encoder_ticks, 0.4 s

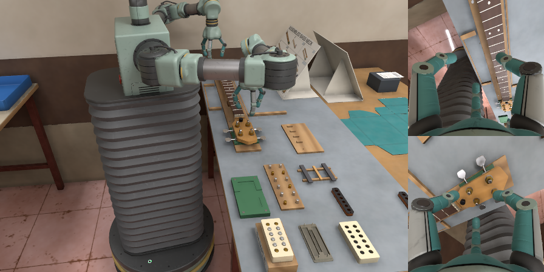R joints 94 35 -95 124 -121 103 36, 397 -126 136, 0 0 -100, -93 -36 -1, 70, tips 0 -43 145, 37 22 146, -37 22 146. L joints 84 73 -72 122 -130 125 7, 381 372 188, 1 0 -100, 100 4 1, 81, tips 0 49 147, 42 -24 146, -42 -25 147. Torso joints 370. Base. Camera -21 -1134 709, 19 82 -55, 97 -24 -2
3120,2452,962,3462,666,3220,2454,70,0,-43,145,37,22,146,-37,22,146,3002,2880,1230,3439,573,3475,2130,81,0,49,147,42,-24,146,-42,-25,147,370,0,0,2048

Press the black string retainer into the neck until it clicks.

3166,2531,962,3465,704,3239,2365,69,0,-43,145,37,22,146,-37,22,145,3001,2880,1230,3437,573,3475,2128,82,0,49,147,41,-25,146,-42,-25,147,370,0,0,2048
